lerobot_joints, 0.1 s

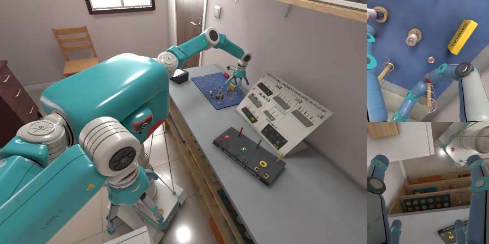R joints 82 70 -43 124 113 -109 -12, 339 -247 324, 0 0 -100, 0 100 0, 126, tips 0 -73 123, 72 0 123, 0 72 123, -72 0 123. L joints 64 98 -110 55 -46 61 86, 280 782 86, -1 0 -100, -65 76 1, 9, tips 0 11 112, 86 0 116, 0 -12 112, -86 0 116. Torso joints 426. Base. Camera 516 -326 745, -37 61 -70, 85 53 2
{"right_j1.pos": 81.6, "right_j2.pos": 69.5, "right_j3.pos": -42.7, "right_j4.pos": 124.2, "right_j5.pos": 113.4, "right_j6.pos": -108.8, "right_j7.pos": -12.1, "right_grip.pos": 100, "right_thumb_x.pos": 0.0, "right_thumb_y.pos": -72.6, "right_thumb_z.pos": 123.2, "right_index_x.pos": 72.4, "right_index_y.pos": 0.0, "right_index_z.pos": 123.3, "right_middle_x.pos": 0.0, "right_middle_y.pos": 72.4, "right_middle_z.pos": 123.3, "right_ring_x.pos": -72.4, "right_ring_y.pos": 0.0, "right_ring_z.pos": 123.3, "left_j1.pos": 63.6, "left_j2.pos": 98.5, "left_j3.pos": -109.9, "left_j4.pos": 54.9, "left_j5.pos": -45.9, "left_j6.pos": 61.1, "left_j7.pos": 85.7, "left_grip.pos": 7, "left_thumb_x.pos": 0.0, "left_thumb_y.pos": 10.9, "left_thumb_z.pos": 111.6, "left_index_x.pos": 86.4, "left_index_y.pos": 0.0, "left_index_z.pos": 115.6, "left_middle_x.pos": 0.0, "left_middle_y.pos": -11.8, "left_middle_z.pos": 111.8, "left_ring_x.pos": -86.0, "left_ring_y.pos": 0.0, "left_ring_z.pos": 116.5, "t1.pos": 426.5, "forward.pos": 0.0, "left.pos": 0.0, "turn_left.pos": 0.0}

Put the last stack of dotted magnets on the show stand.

{"right_j1.pos": 81.6, "right_j2.pos": 69.5, "right_j3.pos": -42.7, "right_j4.pos": 124.2, "right_j5.pos": 113.5, "right_j6.pos": -108.8, "right_j7.pos": -12.0, "right_grip.pos": 100, "right_thumb_x.pos": 0.0, "right_thumb_y.pos": -72.5, "right_thumb_z.pos": 123.2, "right_index_x.pos": 72.3, "right_index_y.pos": 0.0, "right_index_z.pos": 123.3, "right_middle_x.pos": 0.0, "right_middle_y.pos": 72.3, "right_middle_z.pos": 123.3, "right_ring_x.pos": -72.3, "right_ring_y.pos": 0.0, "right_ring_z.pos": 123.3, "left_j1.pos": 59.8, "left_j2.pos": 94.5, "left_j3.pos": -108.6, "left_j4.pos": 50.4, "left_j5.pos": -42.8, "left_j6.pos": 60.3, "left_j7.pos": 84.4, "left_grip.pos": 0, "left_thumb_x.pos": 0.0, "left_thumb_y.pos": 7.6, "left_thumb_z.pos": 108.9, "left_index_x.pos": 86.1, "left_index_y.pos": 0.0, "left_index_z.pos": 115.7, "left_middle_x.pos": 0.0, "left_middle_y.pos": -7.5, "left_middle_z.pos": 108.6, "left_ring_x.pos": -85.3, "left_ring_y.pos": 0.0, "left_ring_z.pos": 116.7, "t1.pos": 426.2, "forward.pos": -0.2, "left.pos": 0.0, "turn_left.pos": 0.0}
